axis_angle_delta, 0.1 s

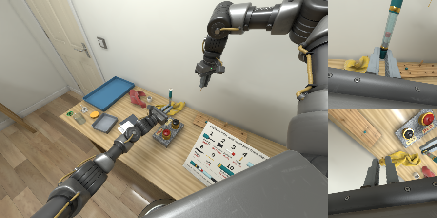R 545 -397 355, 0 0 -100, -9 100 0, 14. L 598 -237 194, 43 -90 0, -90 -43 0, 12. Base. Head -20 48. Camera 124 -27 749, 63 -23 -74, -34 -94 0

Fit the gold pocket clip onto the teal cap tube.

right position: 1.5 4.4 2.8; rotation: 0.03 0.07 1.00 6.5; gripper: 0.0
left gripper: 0.0
base: 0.0 0.0 0.0
